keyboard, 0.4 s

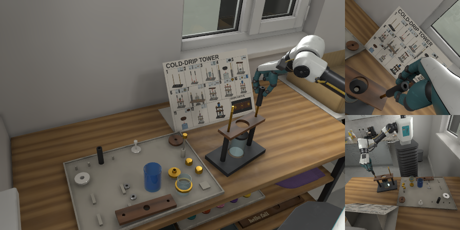R 337 551 899, -3 100 2, -62 -3 78, 12, tips 16 34 124, 24 60 125, 7 61 125, -10 43 56, -22 42 50. Base. Camera 825, 2 60 80, 100 -4 0

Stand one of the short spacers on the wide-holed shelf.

> a1 f40 x12
